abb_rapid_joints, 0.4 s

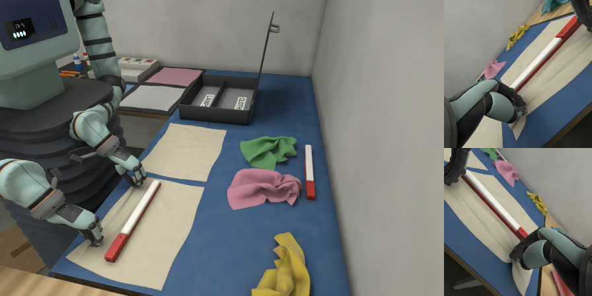R joints -5 54 -45 123 13 -65 83, 282 -251 13, 1 0 -100, 100 4 1, 0, tips 11 44 100, 17 40 102, 4 46 105. L joints 9 0 -66 95 0 -101 102, 280 -61 11, 5 1 -100, -100 -4 -5, 0, tips 14 -37 103, 19 -47 104, 4 -44 103. Torso joints 355. Base. Camera 662 -528 527, -21 79 -58, 97 25 0
T_ROB_R: MoveAbsJ [-5.1,54.5,-45.4,122.6,13.0,-65.0,83.3], vmax, fine, tool0;
T_ROB_R: g_MoveTo 0.0;
T_ROB_R: Set_thumb [11.0,43.9,100.1];
T_ROB_R: Set_index [17.5,39.6,102.3];
T_ROB_R: Set_middle [3.6,46.3,105.4];
T_ROB_L: MoveAbsJ [9.1,0.3,-65.7,94.6,0.3,-101.0,102.2], vmax, fine, tool0;
T_ROB_L: g_MoveTo 0.0;
T_ROB_L: Set_thumb [14.3,-36.7,102.7];
T_ROB_L: Set_index [18.8,-47.2,104.5];
T_ROB_L: Set_middle [3.6,-44.2,102.6];
Set_torso [355.0];
Set_base [0.0,0.0,0.0];

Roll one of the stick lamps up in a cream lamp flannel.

T_ROB_R: MoveAbsJ [-4.1,55.1,-44.8,124.3,16.9,-67.8,82.9], vmax, fine, tool0;
T_ROB_R: Set_thumb [16.4,63.5,87.9];
T_ROB_R: Set_index [16.2,26.1,94.5];
T_ROB_R: Set_middle [4.0,33.4,98.4];
T_ROB_L: MoveAbsJ [9.0,-0.2,-63.1,96.5,4.1,-102.5,99.1], vmax, fine, tool0;
T_ROB_L: Set_thumb [15.0,-52.4,95.6];
T_ROB_L: Set_index [17.1,-34.9,99.2];
T_ROB_L: Set_middle [3.7,-42.8,101.9];
Set_base [-0.1,0.0,0.0];
